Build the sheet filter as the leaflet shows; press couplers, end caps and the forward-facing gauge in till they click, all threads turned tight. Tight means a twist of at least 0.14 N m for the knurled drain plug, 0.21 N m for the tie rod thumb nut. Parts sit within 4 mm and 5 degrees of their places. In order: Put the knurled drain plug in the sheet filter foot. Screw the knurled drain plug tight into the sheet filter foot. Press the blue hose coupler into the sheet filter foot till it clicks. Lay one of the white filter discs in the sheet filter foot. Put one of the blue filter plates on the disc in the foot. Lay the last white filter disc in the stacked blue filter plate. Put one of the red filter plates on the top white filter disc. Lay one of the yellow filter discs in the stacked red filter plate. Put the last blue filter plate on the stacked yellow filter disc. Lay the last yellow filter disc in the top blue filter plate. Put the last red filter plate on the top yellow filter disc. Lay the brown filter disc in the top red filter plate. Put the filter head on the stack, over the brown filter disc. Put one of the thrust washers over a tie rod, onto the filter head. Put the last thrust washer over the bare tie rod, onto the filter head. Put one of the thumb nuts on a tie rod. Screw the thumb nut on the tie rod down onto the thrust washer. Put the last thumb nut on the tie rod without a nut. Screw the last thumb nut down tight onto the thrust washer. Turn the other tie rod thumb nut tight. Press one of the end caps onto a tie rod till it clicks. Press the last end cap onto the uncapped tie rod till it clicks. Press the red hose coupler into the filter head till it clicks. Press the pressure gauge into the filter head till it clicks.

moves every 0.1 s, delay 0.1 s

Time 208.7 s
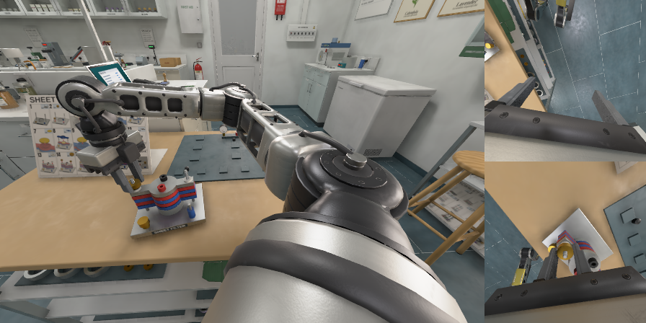C536 R427578323500600500534500594029e494535346 L388517221500600500452500412110e408495159 E438536

R499500500500555500500
R500500500501554500500
R500500500501554500500
R500500500501555500500
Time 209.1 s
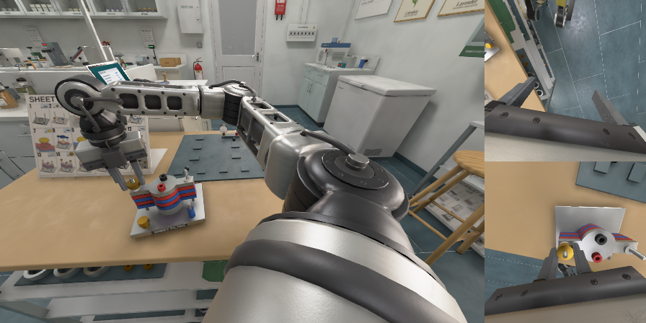C536 R427577323500600500591500541029e494534346 L388517220500600500452500412110e408495160 E438536

R500500500500555500500
R500500500500555500500
R500500500500555500500e501495500
R500500500500551500500
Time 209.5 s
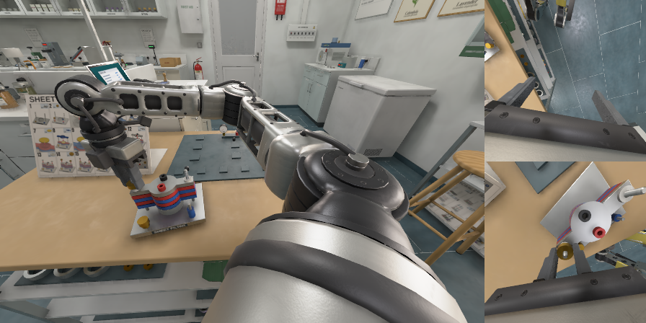C536 R427577323500600500592500461029e494534346 L388517221500600500452500412110e408495160 E438536

R500500500500532500500
R500500500500512500500
hold
hold
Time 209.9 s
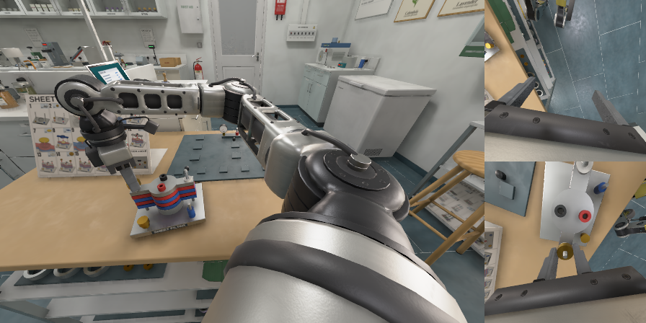C536 R427577323500600500563500423029e494532346 L388517220500600500452500412110e408495160 E438536

R500500500500477500510
R500500500500455500508
R500500500500446500500
R500500500500445500500
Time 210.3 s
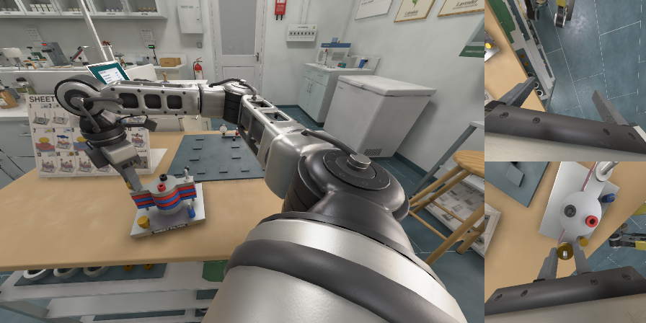C536 R427577323500600500584500446029e494533346 L388517221500600500452500412110e408495160 E438536

R500500500500445500500
R500500500500445500500
R500500500500445500500
R500500500500446500500
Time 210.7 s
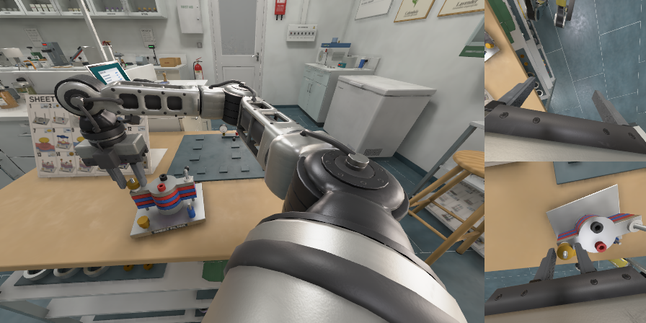C536 R427577323500600500597500525037e494534346 L388517221500600500452500412110e408495160 E438536

R500500500500446500500
R500500500500445500500e500499500
R500500500500445500500
R500500500500445500500
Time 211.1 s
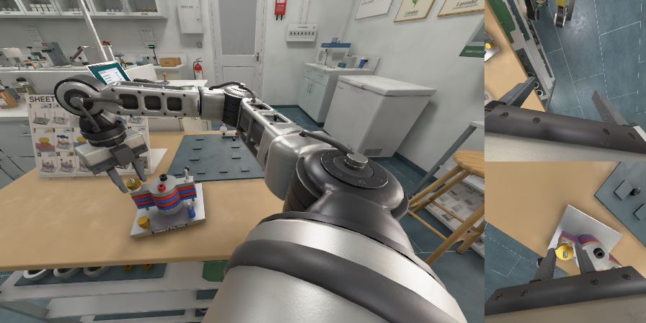C536 R427577323500600500549500587037e494535346 L388517221500600500452500412110e408495160 E438536

R500500500500445500500
R500500500500445500500
R500500500499446500500
R500500500499446500500
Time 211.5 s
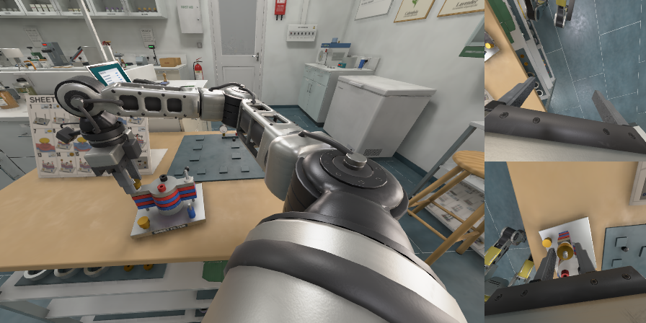C536 R427578323500600500470500595037e494535346 L388517221500600500452500412110e408495159 E438536

R500500500500445500500
R500500500500445500500e500497500 Le501500500
R500500500500445500500
R500499500500446500500
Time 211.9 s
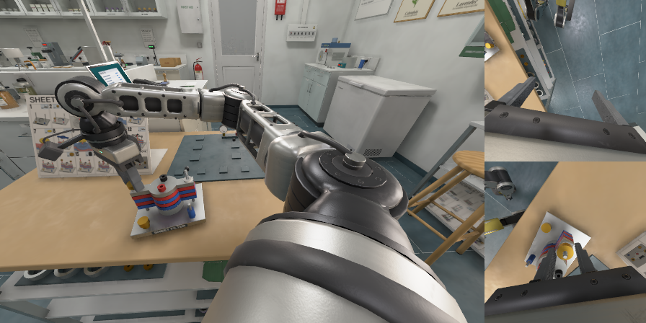C536 R427578323501600500410501544037e494535346 L388517220500600500452500412110e408495159 E438536

R500500500500445500500
R500501500500445500500
R500500500500445500500
R500500500500446500500
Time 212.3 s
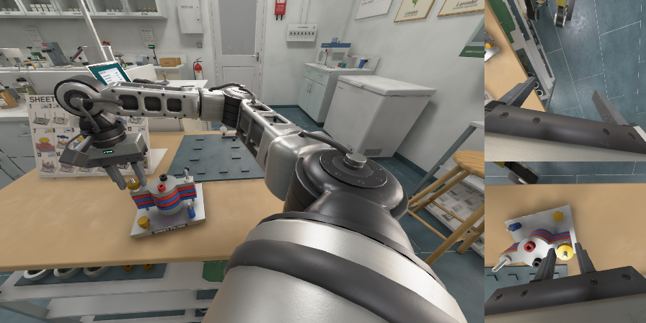C536 R427577323500600500406500465037e494536346 L388517220500600500452500412110e409495160 E438536

R500500500499446500500
R500500500499445500500
R500500500500445500500
R500500500500449500500
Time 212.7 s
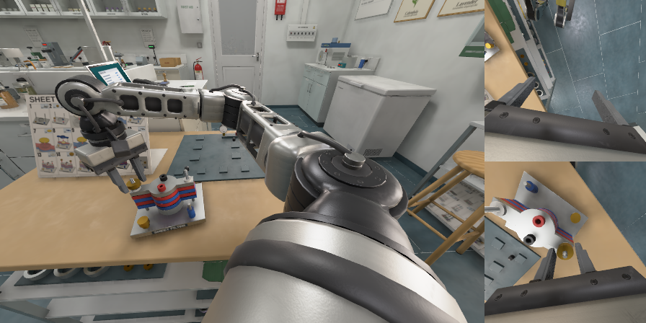C536 R427577323500600499461499408037e494536346 L388517221500600500452500412110e409495160 E438536

R500500500500468500500e501496500
R500500500500488500500
hold
hold
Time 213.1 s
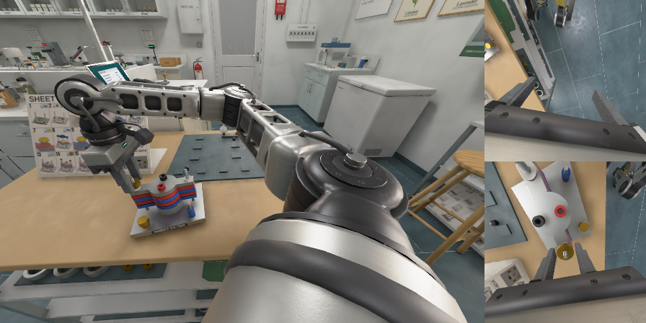C536 R427577323500600500509499400037e494535346 L388517220500600500452500412110e409494160 E438536

R500500500500523500463
R500500500501546500500
R500500500501554500500
R500500500500554500500
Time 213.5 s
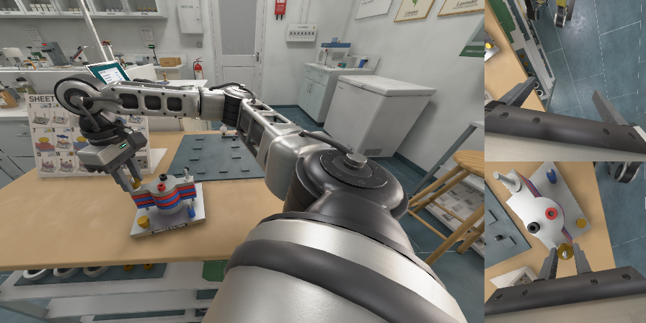C536 R427577323500600500477500403029e494535346 L388517221500600500452500412110e409494160 E438536

R500500500500555500500
R500500500500555500500
R500500500500555500500
R500500500500555500500
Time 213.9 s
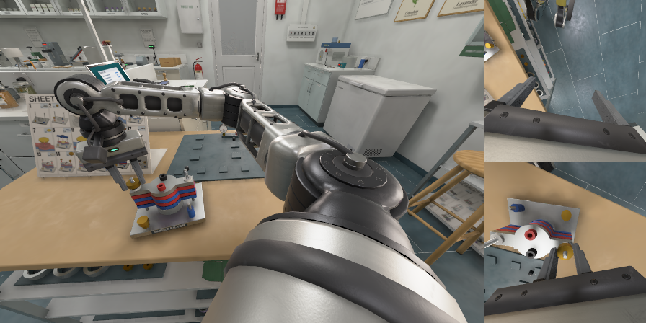C536 R427577323500600500414500450029e494535346 L388517221500600500452500412110e409494160 E438536

R500500500500555500500
R500500500500555499500e500497500
R500500500500555499500
R500500500500555500500
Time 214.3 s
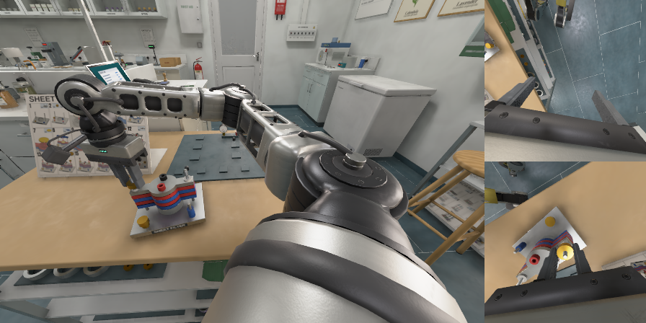C536 R427577323500600500404500528029e494535346 L388517221500600500452500412110e409494160 E438536

R500500500500555500500
R500500500500554500500
R500500500500554499500
R500500500500555499500e498496499
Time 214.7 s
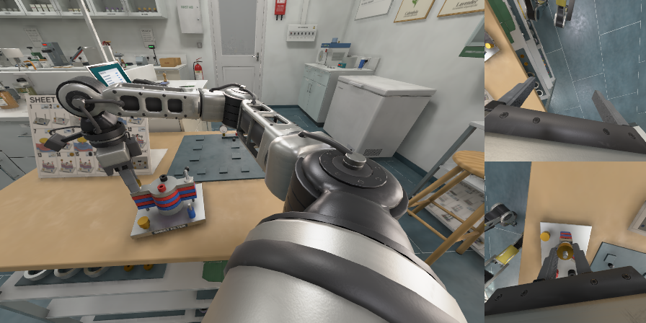C536 R427578323500600500454500589029e494536346 L388518221500600500452500412110e408495159 E438536

R500500500500555500500
R500500500501555500500
R500500500501555500500
R500500500501555500500
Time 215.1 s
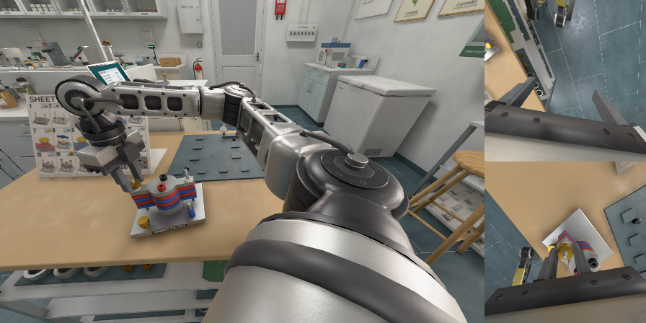C536 R427577323500600500533500594029e494534346 L388517220500600500452500412110e409495160 E438536

R500500500500555500500
R500500500500555500500
R500500500500555499500e498496499
R500500500500554499500
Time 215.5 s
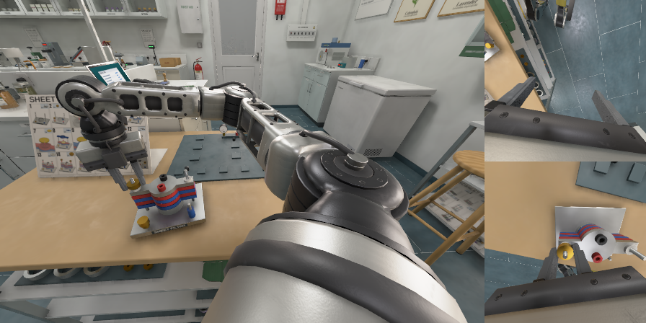C536 R427577323500600500592500540029e494535346 L388517221500600500452500412110e409494160 E438536

R500500500500554499500
R500500500500555499500
R500500500500555499500
R500500500500551499500
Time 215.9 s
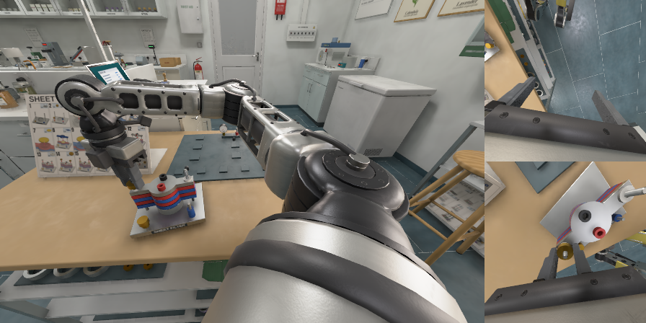C536 R427577323500600500592500462029e494533346 L388517220500600500452500412110e409494160 E438536

R500500500500532499500
R500500500500512500500
hold
hold
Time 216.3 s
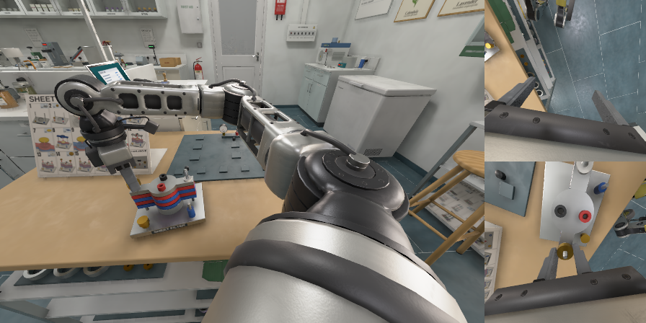C536 R427577323500600500563500423029e494533346 L388517221500600500452500412110e409494160 E438536

R500500500500500500515
hold
hold
hold
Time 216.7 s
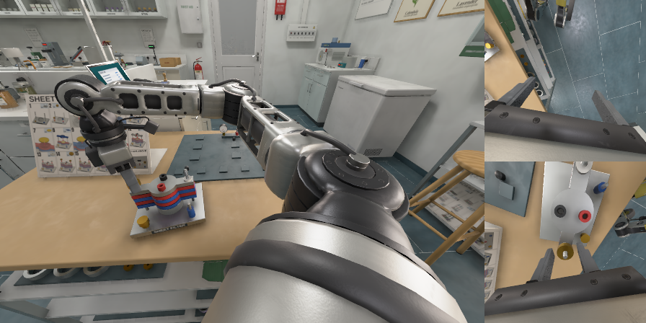C536 R427577323500600500563500422044e494533346 L388517221500600500452500412110e409494160 E438536

R500499500
R502493502500498499500
R505487507501496499500
R516488519502492499500
R528494532502489498500
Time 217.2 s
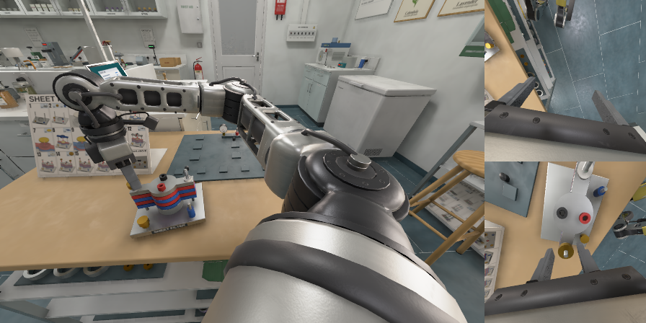C536 R428574325501600500565500424044e495532346 L388517221500600500452500412110e409494160 E438536

R534500540502487497500
R535504541503487497500e536499507
R535506540503487498500
R534506540503487498500
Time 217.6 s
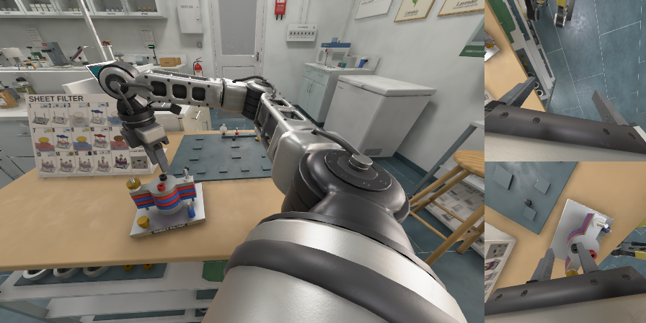C536 R441573340504600504578499437044e509532350 L388517220500600500452500412110e409494160 E438536

R534508541504487498500
R534509540504487498500
R534509540503487498500
R534509541503488498500
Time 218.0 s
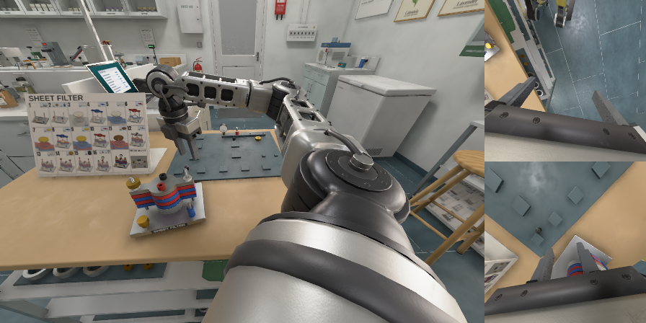C536 R456576357505599510589500454044e524534350 L388516221500600500452500412110e409494160 E438536

R534510541504488498500
R534510540504487499500
R534509540504487499500
R534509540504487499500
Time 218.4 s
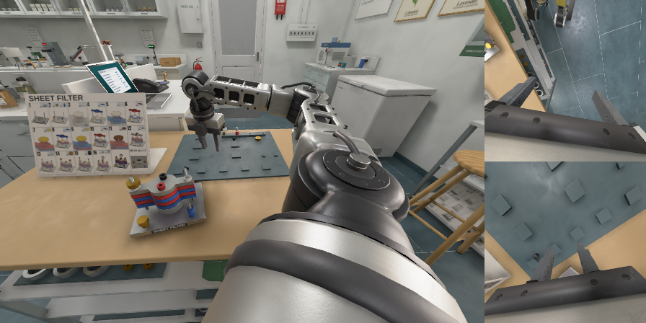C536 R471581375505599516596500471044e538536348 L388516220500600500452500412110e409494160 E438536

R533510540504487499500
R533510540504487500500
R533509540504487500500
R533509541504487500500
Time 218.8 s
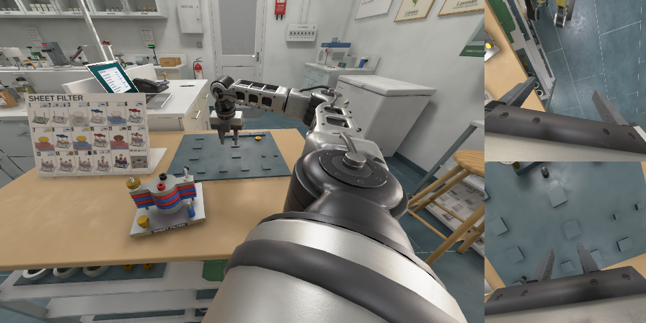C536 R486585392502598522599500490044e547537345 L388516220500600500452500412110e409494160 E438536

R533509541504487500500
R533509540504487500500
R532509540505487501500
R532510539504487501500
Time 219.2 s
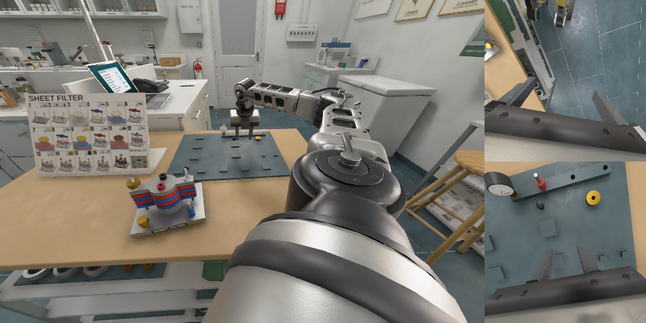C536 R500589409498596527600500509044e552537343 L388516220500600500452500412110e409494160 E438536

R532510539504487501500
R529509537504488501500
R523507529503491500500
R515504519502494500500
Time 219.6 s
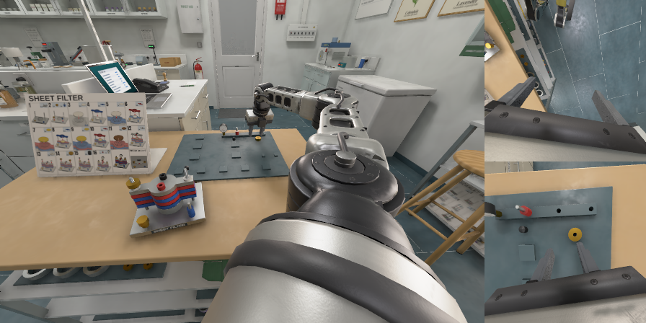C536 R514593426491595531596500527044e550538344 L388516220500600500452500412110e409494160 E438536

R506502509502496500500
hold
R499500500500500500500
R500500500
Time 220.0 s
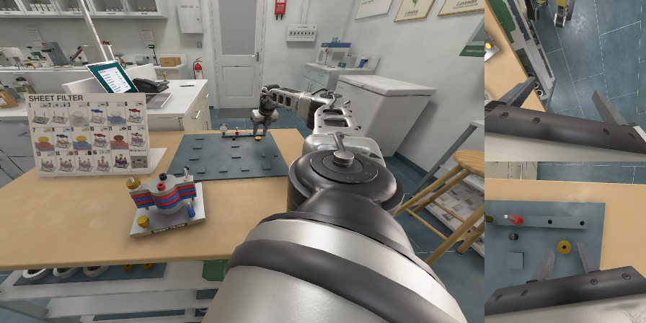C536 R518594431489594533594500534044e548538345 L388516220500600500452500412110e409494160 E438536

hold
R499501500
R497509501
R496517502
